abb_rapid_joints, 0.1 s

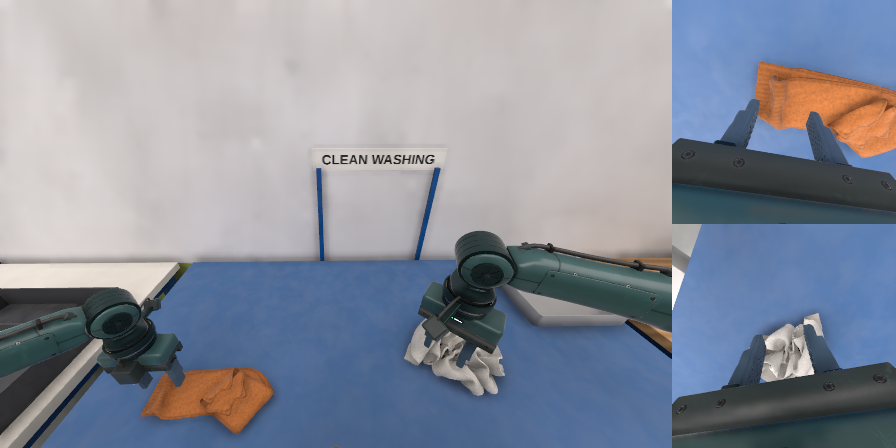R joints 80 56 -82 126 85 -93 -70, 359 -199 972, 0 0 -100, 64 77 0, 46. L joints 42 76 -62 115 73 -78 40, 361 362 859, -1 0 -100, 5 -100 0, 57. Torso joints 421. Base. Head 0 30. Camera 120 0 1374, 87 0 -50, 0 -100 0
T_ROB_R: MoveAbsJ [80.3,55.6,-82.4,126.3,85.4,-93.1,-70.3], vmax, fine, tool0;
T_ROB_R: g_MoveTo 46.1;
T_ROB_L: MoveAbsJ [42.5,76.2,-61.6,114.7,73.2,-78.2,40.2], vmax, fine, tool0;
T_ROB_L: g_MoveTo 57.3;
Set_torso [420.9];
Set_base [0.0,0.0,0.0];
Set_head [0.0,30.1];

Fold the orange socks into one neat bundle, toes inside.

T_ROB_L: MoveAbsJ [40.2,74.4,-62.9,112.6,70.5,-75.3,40.3], vmax, fine, tool0;
Set_base [0.1,0.0,0.0];
Set_head [-0.1,30.3];
